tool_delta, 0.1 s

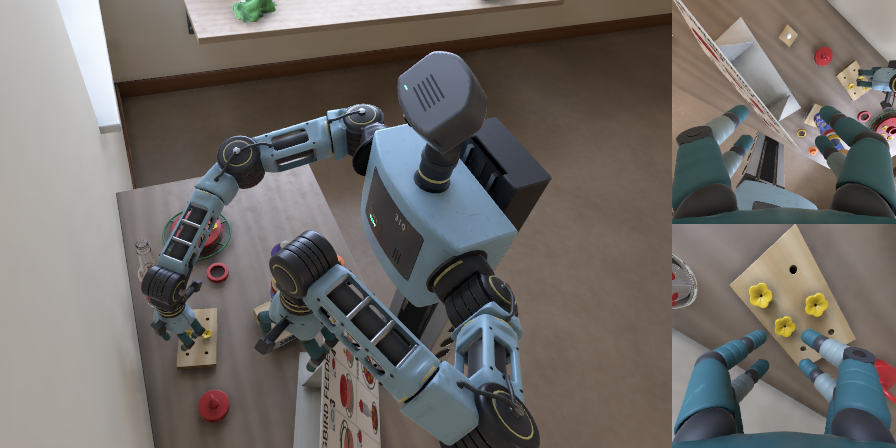R -255 1105 541, 0 100 0, 88 0 -47, 35, tips 18 -25 131, 19 26 131, -19 25 131, -19 -25 131. L 12 754 369, 0 100 0, -81 0 58, 72, tips 19 44 131, 19 -44 131, -19 -44 131, -19 44 131. Base. Camera 1162, 8 77 63, 99 -10 0

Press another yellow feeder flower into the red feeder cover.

R499500520500500500499t500500500i500500500m500500500r500500500 L500500500500500500499t500500500i500500500m500500500r500500500 B500500500
